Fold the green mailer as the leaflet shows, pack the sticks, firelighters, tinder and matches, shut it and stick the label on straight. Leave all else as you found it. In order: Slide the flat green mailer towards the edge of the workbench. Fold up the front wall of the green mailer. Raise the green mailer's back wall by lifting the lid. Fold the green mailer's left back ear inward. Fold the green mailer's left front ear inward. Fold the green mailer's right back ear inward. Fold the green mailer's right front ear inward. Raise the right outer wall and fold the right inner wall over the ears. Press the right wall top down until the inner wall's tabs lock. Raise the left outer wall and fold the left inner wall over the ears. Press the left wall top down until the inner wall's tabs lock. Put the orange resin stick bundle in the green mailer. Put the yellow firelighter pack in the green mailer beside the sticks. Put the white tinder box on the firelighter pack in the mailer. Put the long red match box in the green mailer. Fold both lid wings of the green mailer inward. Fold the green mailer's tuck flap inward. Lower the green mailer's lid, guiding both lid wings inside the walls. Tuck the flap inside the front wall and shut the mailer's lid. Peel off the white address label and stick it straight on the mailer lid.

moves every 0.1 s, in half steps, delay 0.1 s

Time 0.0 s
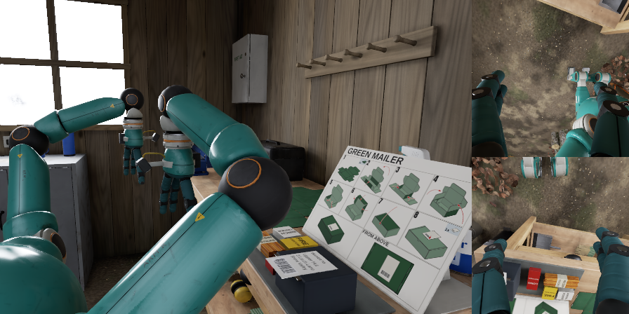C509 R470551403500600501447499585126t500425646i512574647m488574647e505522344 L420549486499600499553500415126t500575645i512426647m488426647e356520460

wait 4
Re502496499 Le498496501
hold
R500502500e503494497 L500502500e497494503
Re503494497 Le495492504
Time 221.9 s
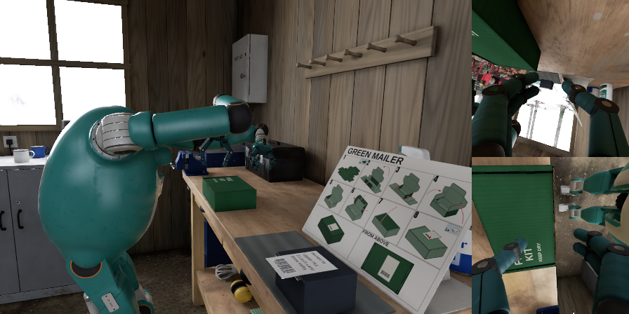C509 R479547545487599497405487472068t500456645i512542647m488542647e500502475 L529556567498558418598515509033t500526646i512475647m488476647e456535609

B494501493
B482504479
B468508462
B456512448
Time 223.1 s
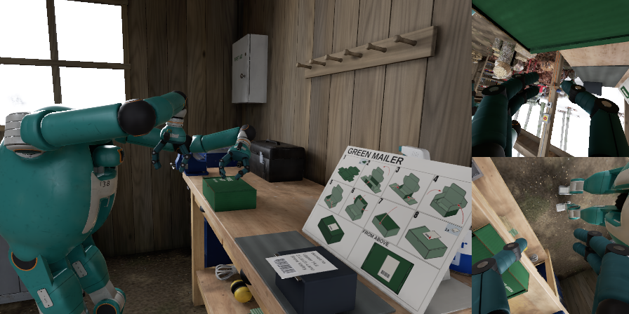C509 R440547518487599502401487507068t500456645i512542647m488542647e436502445 L494556521470558424595515474033t500526646i512475647m488476647e442536585

hold
hold
hold
hold
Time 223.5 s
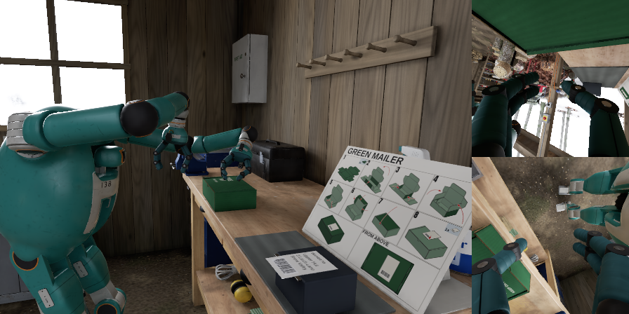C509 R442547518487599502401487506068t500456645i512542647m488542647e437502445 L496556521470558424595515475033t500526646i512475647m488476647e442536585

hold
hold
R518502454518522490500t500508500i500492500m500492500 L509480535511488496500t500495500i500505500m500505500
R534504407535542480500t500512500i500488500m500488500 L517460572521478493500
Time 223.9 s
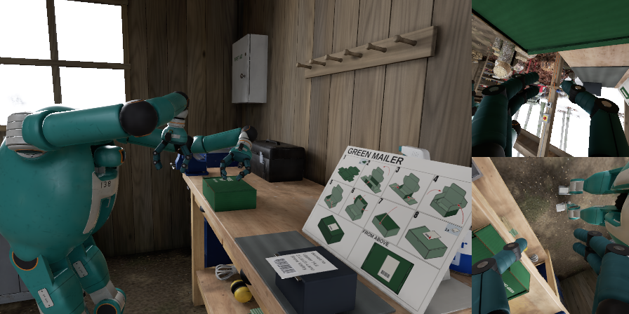C509 R442547517488599503401487508068t500457645i512542647m488542647e437502445 L496556522471559424596515476033t500526646i512475647m488476647e442536585

R538506386543548477500t500512500i500488500m500488500 L519454584525474492500t500495500i500505500m500505500
R538508391543550477500t500512500i500488500m500488500 L518456580525474494500t500495500i500505500m500505500
R539506394541550476500t500508499i500494499m500494499 L521456584525474494500t500495500i500505500m500505500
R539506394541548476500t500502500i500497500m500497500e367514371 L522456585525474494500t500495500i500505500m500505500
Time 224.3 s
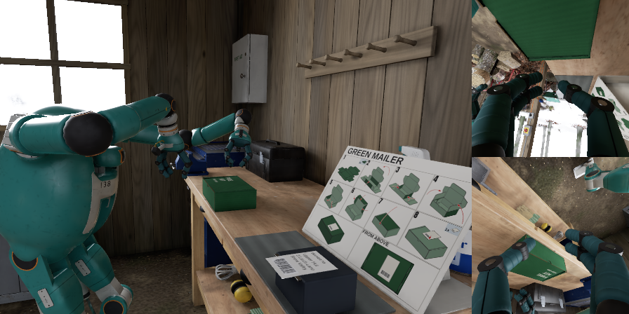C509 R453549491517591538411497546038t500472645i512527647m488527647e415511402 L501545543491575435599512501019t500518645i512482647m488482647e440529601

R539508394543548477500t500506499i500495499m500495499e354502388 L519458584525474494500t500495500i500505500m500505500
R537508395543550477500t500516495i500488497m500487497 L518456580525474492500t500495500i500505500m500505500
R539510394541550476500t500504499i500497499m500497499 L521458582525474492500t500495500i500505500m500505500
R540508396541550476500t500496501i500502501m500502501 L521458577523476492500t500495500i500505500m500506500
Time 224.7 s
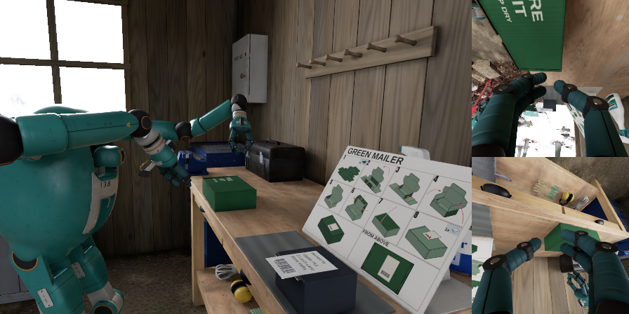C509 R462550468549571551433492574019t500483643i512519645m488519645e384509382 L506536562508586450597504522007t500512645i512488647m488488647e438520609

R540508398542550482500 L512476549514484498500t500495500i500506500m500506500
R541508400542550488500t500495502 Lt500495500i500506500m500506500
R543506400541548497500 Lt500499500i500501500m500501500
R543504401543548503500 Lt500492496i500507497m500507497
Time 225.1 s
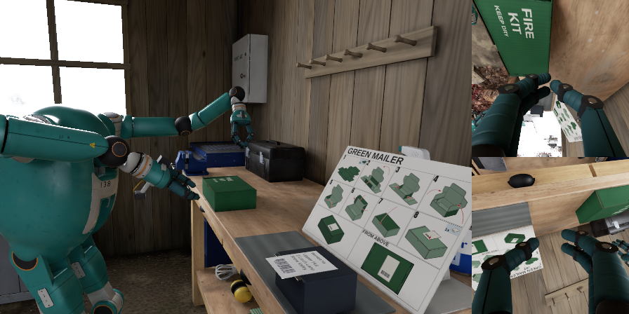C509 R470551448571551548459474587032t500475645i512524646m488524647e370504379 L508533568512589456596501529000t500507646i512493647m488494647e438517611

R545504401544550506500 Lt500481490i500515493m500515493
R545506399544548511500 Lt500473483i500522488m500523488
R546506398544548511500
R547504400544550511500 Lt500483489i500514492m500515492
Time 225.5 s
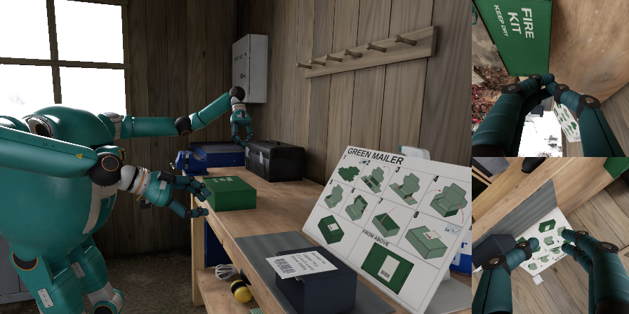C509 R482552423585541534497441580033t500474646i512524647m488524647e365506378 L508533568512589456596501529000t500500642i512498645m488499645e438517610

R546506398546550512500 Lt500490494i500509496m500509496
R547504400546548510500 Lt500496497i500504498m500503498
R548504402544548511500 Lt500502501i500499501m500499501
R547504400544548511500 Lt500503501i500497501m500498501
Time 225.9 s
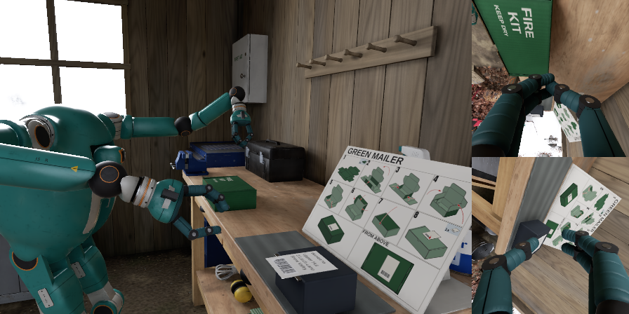C509 R492553400590541515528418551033t500474646i512524647m488524647e367516377 L508533568512589456596501529000t500503643i512497645m488498646e438517610

R547504400544548511500
R543506408539546510500 Lt500502500m500499500
R526502445523528507500
R509500482507510502500
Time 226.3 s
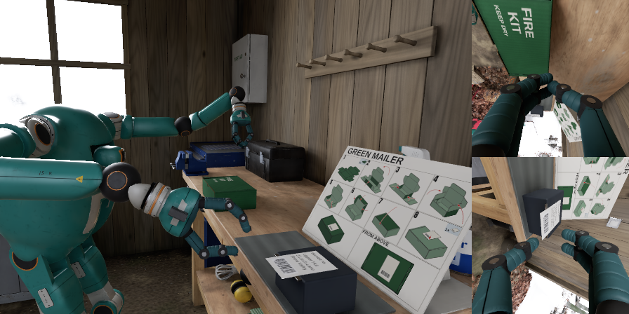C509 R500554382590545500544412517033t500474646i512524647m488524647e373523378 L508533568512589456596501529000t500504643i512496646m488497646e438517610

hold
hold
hold
Li500501500
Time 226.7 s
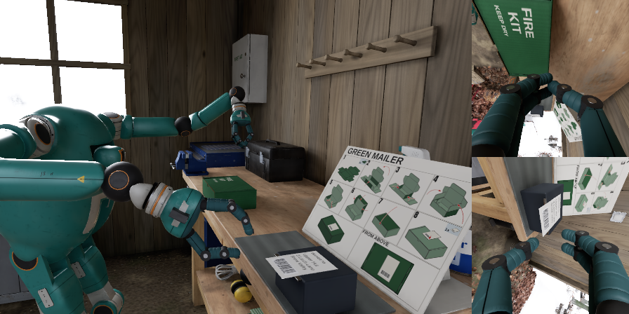C509 R500554382589545498545412515033t500474646i512524647m488524647e374524379 L508533568512589456596501529000t500505643i512495646m488497646e438517610

L502500499
R501500502 L503500501
hold
hold
hold
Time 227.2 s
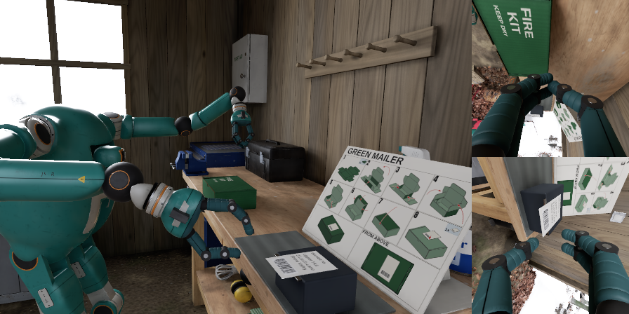C509 R501554382589545499544412515033t500474646i512524647m488524647e374524379 L508533568512589456596501529000t500505643i512496646m488497646e438517610

R517530501507500477500
R532560502513500456500
R535572499514500453500 L501502497
R537554498512500460500 Li500501499
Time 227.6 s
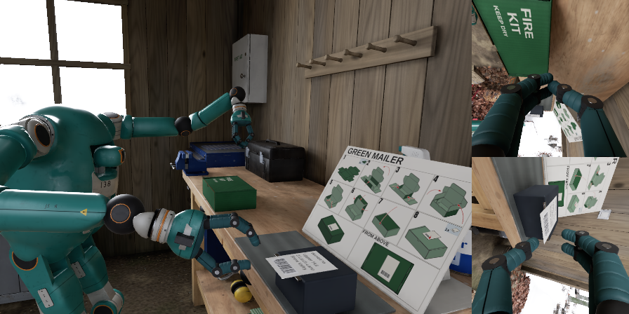C509 R505562382597526501526404509033t500474646i512524647m488524647e374537381 L508533568512589456596501529000t500505643i512496646m488497646e438517610

R540534501506500475500
R545514502502500487500
R540506501 Li500501500
R532504500501500497500
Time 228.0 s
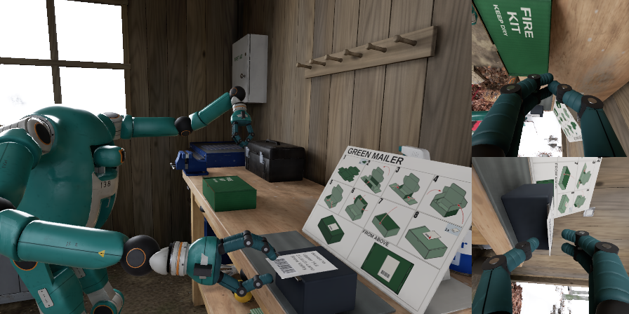C509 R515568382600509503509400505033t500474646i512524647m488524647e382549388 L508533568512589456596501529000t500505643i512496646m488497646e438517610

R517502501
hold
R500500500
hold
Rt500505500i500496500m500496500
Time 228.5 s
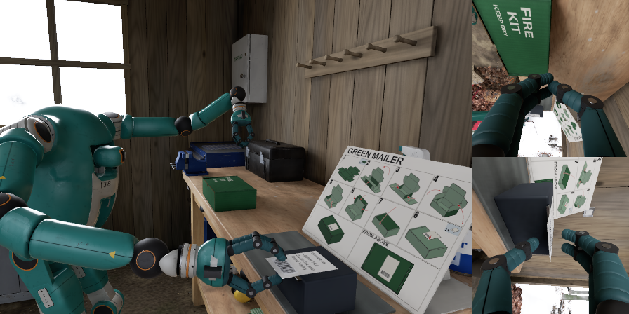C509 R518568382600508503508400504033t500474646i512524647m488524647e387548389 L508533568512589456596501529000t500505643i512496646m488497646e438517610

Ri500495500m500495500 Lt500499500
Rt500505500i500495500m500495500
Rt500505500i500495500m500495500
Rt500505500i500495500m500495500
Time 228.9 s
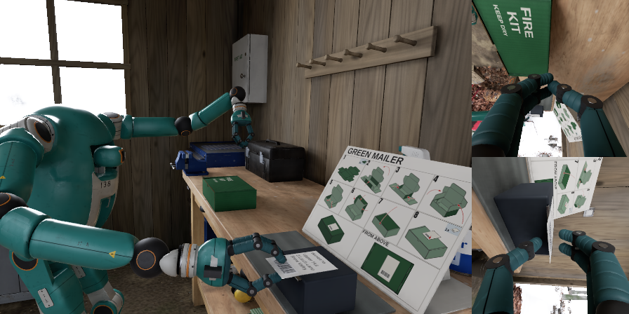C509 R518568382600508503508400504022t500480646i512519647m488519647e387548389 L508533568512589456596501529000t500505643i512496646m488496646e438517610

Rt500505500i500495500m500495500
Rt500505500i500495500m500495500
Rt500505500i500495500m500495500
Rt500505500i500495500m500495500
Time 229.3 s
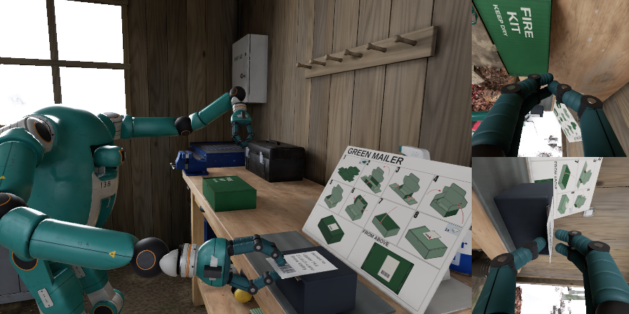C509 R518568382600508503508400504010t500486646i512513647m488513647e387548389 L508533568512589456596501529000t500504643i512496646m488496646e438517610

Rt500505500i500495500m500495500
Rt500505500i500495500m500495500 Lm500501500
Rt500505500i500495500m500494500
Rt500504500i500495500m500495500
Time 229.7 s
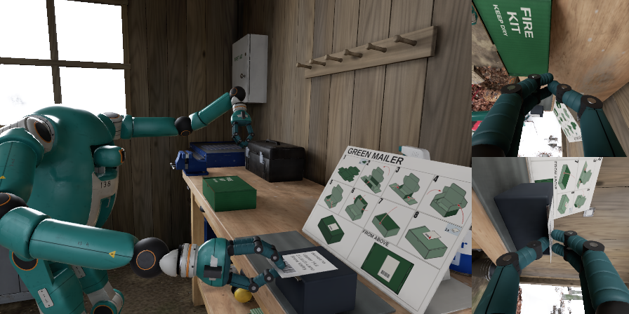C509 R518568382600508503508400504000t500492646i512508647m488508647e387548389 L508533568512589456596501529000t500505644i512496646m488497646e438517610

Rt500504498i500496498m500496498
Rt500510494i500493496m500493496
Rt500516491i500489494m500489494
hold
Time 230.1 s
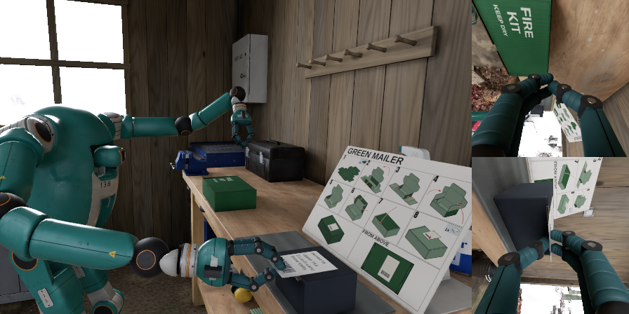C509 R518568382600508503508400504000t500494645i512507646m488506646e387548389 L508533568512589456596501529000t500505644i512496646m488497646e438517610

Ri500489495m500489495
hold
R499502498
hold
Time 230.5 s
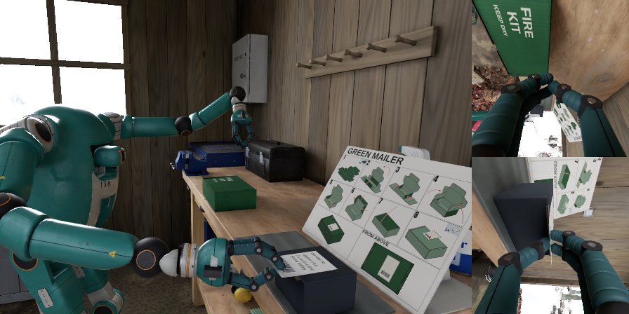C509 R518568382600508503508400504000t500494645i512507646m488506646e387548389 L508533568512589456596501529000t500505644i512496646m488497646e438517610

R499502498
hold
hold
R500490500
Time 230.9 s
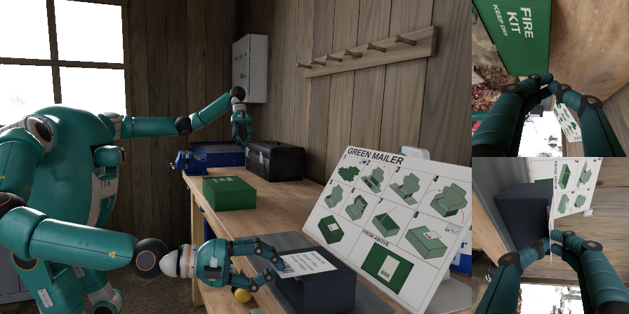C509 R518568382600508503508400504000t500494645i512507646m488506646e387548389 L508533568512589456596501529000t500505644i512496646m488497646e438517610

R498476501
R496460501501500502500
R494448500499500503500
R494442500499500504500 Lt500499500
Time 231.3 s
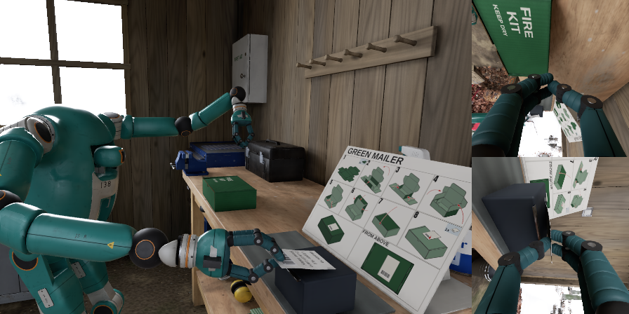C509 R517562382600509502509400504000t500494645i512506646m488506646e386546388 L508533568512589456596501529000t500505644i512496646m488497646e438517610

R494446500499500504500
R496464501499500503500
hold
hold
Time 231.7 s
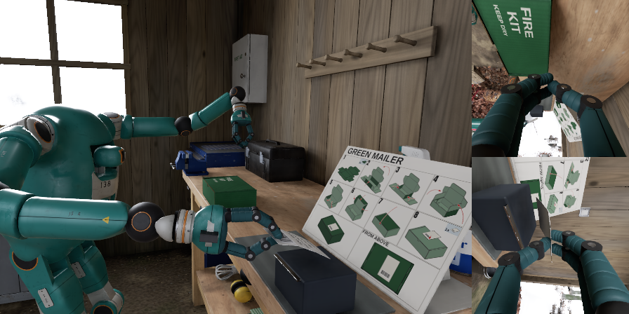C509 R516553382599512502511401505000t500494645i512506646m488506646e384540385 L508533568512589456596501529000t500504644i512496646m488497646e438517610

hold
hold
hold
hold
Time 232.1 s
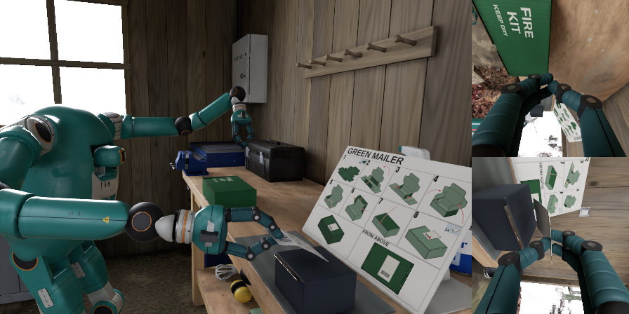C509 R516553382599511502511401505000t500494645i512506646m488506646e384540385 L508533568512589456596501529000t500504644i512496646m488497646e438517610

R501498497
hold
R500500500
hold
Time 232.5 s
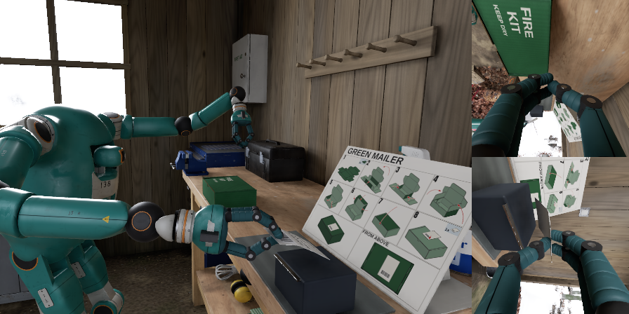C509 R516553382599511502511401505000t500494645i512506646m488506646e384540385 L508533568512589456596501529000t500504644i512496646m488497646e438517610

hold
R496480539
R491458575501500502500
R486454587499500503500
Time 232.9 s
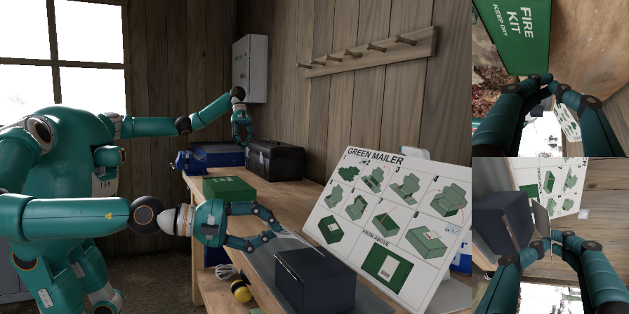C509 R515549390599512502512401505000t500494645i512506646m488506646e383547387 L508533568512589456596501529000t500504644i512496646m488497646e438517610

R486458591499500503500
R483472596499500504500
R483480601499500504500
R481490603497500505500
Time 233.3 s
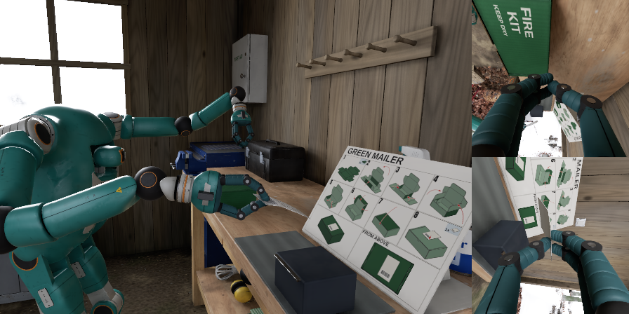C509 R512542408599515502515401506000t500494645i512506646m488506646e384555392 L508533568512589456596501529000t500504644i512496646m488497646e438517610

R482494605497500505500
R482498605499500504500
R480498606499500504500
R479498604498500507500
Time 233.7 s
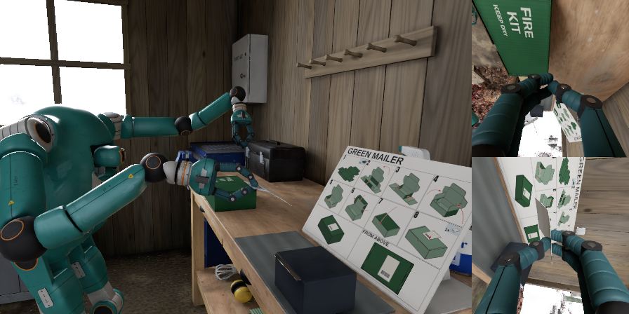C509 R508541431598518501518402506000t500494645i512506646m488506646e390564400 L508533568512589456596501529000t500504644i512496646m488497646e438517610

R481498603498500507500
R481498603498500507500
R482498605498500507500
R482496605497500505500t500514493m500488494e547506558
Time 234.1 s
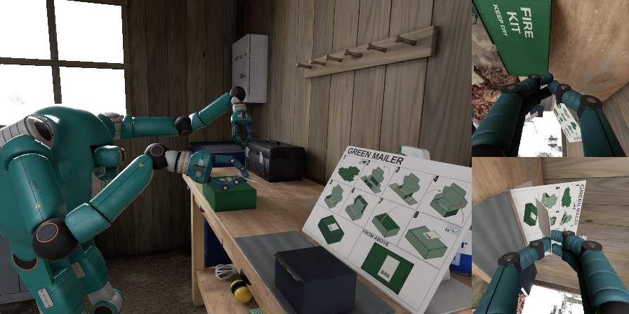C509 R503541454597523500523403508000t500494645i512506646m488506646e399569412 L508533568512589456596501529000t500504644i512496646m488497646e438517610

R481496603499500504500e546502563
R481498603500500506500e546502569
R480500606498500507500
R481498603497500505500
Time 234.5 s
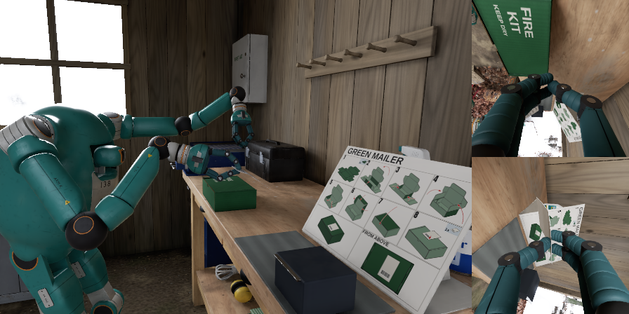C509 R498540480596528499528404508000t500494645i512506646m488506646e411570431 L508533568512589456596501529000t500504644i512496646m488497646e438517610

R481496603498500507500
R479498604498500507500
R481500603498500507500e531484580
R482502599e525482576
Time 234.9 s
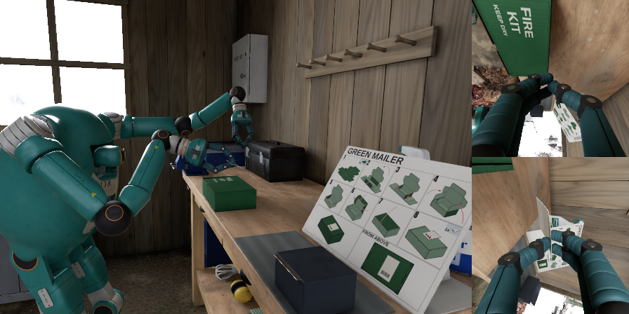C509 R494540503595532499532406510000t500494645i512506646m488506646e419568449 L508533568512589456596501529000t500504644i512496646m488497646e438517610

R483504594499498504500
R483512590498498507500
R484512585498500507500
R485514583500500506500
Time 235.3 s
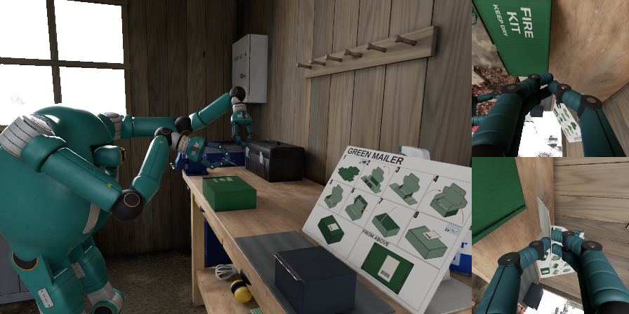C509 R491542521593536499536407511000t500494645i512506646m488506646e421566462 L508533568512589456596501529000t500504644i512496646m488497646e438517610

R485516583499500504500e500484565
R485516583497500505500e500480563
R486514580497500505500e495480563
R490510552499498504500
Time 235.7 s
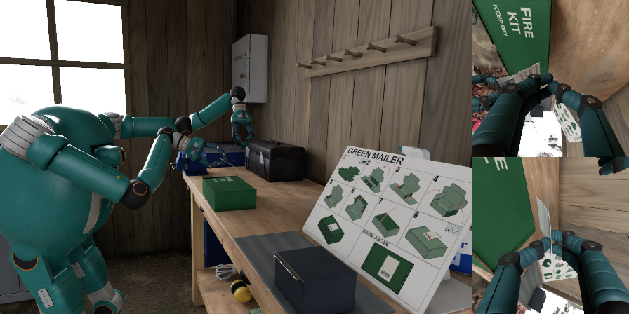C509 R487545539592540498540409512000t500494645i512506646m488506646e421562477 L508533568512589456596501529000t500504644i512496646m488497646e438517610

hold
R500500500
hold
R500500500
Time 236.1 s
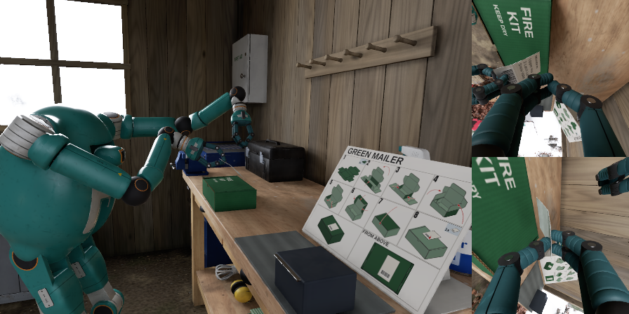C509 R487546544591541498541409512000t500494645i512506646m488506646e420561482 L508533568512589456596501529000t500504644i512496646m488497646e438517610

R502512499
R504526499
R503532497
R503530497 L499502498
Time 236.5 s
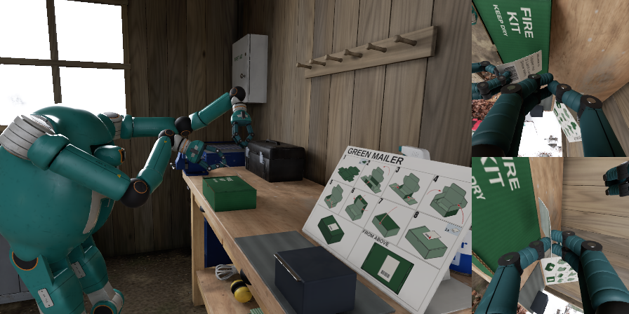C509 R487551544591541498541409512000t500494645i512506646m488506646e419563481 L508533568512589456596501529000t500504644i512496646m488497646e438517610

R497530499 L497512478
R491530497 L493524452
R488528496 L491530440502502499500
R488528496 L491530440
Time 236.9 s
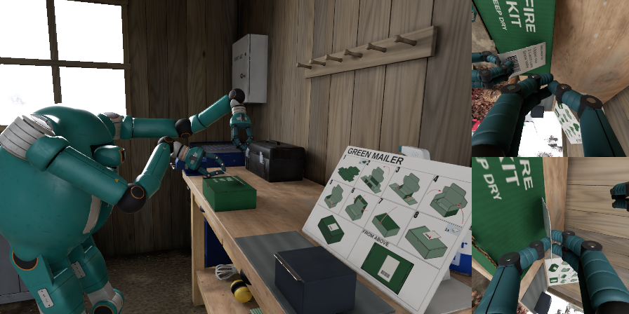C509 R486557543591541498541409512000t500494645i512506646m488506646e417567479 L507537560512589457596501528000t500504644i512496646m488497646e439521608

R486528496 L491530440
R486526496 L492530444
R491516499 L494520464
hold
